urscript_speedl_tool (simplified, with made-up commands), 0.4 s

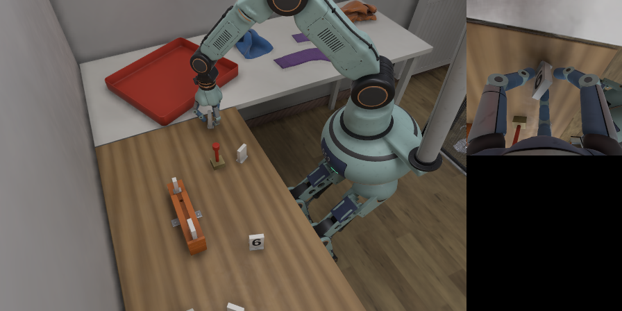R -108 844 929, 0 100 1, 100 0 3, 36, tips 0 -26 147, 22 13 146, -23 13 146. Base. Camera 879, -2 75 66, 100 3 0

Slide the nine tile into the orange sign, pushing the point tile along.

speedl(in_tool([0.001, 0.000, 0.002, 0.00, 0.00, 0.00]), a=5)
rq_move(205)
set_thumb([0.000, 0.012, 0.000])
set_index([-0.010, -0.005, 0.000])
set_middle([0.007, -0.005, 0.000])
set_base([0.000, 0.000, 0.000])
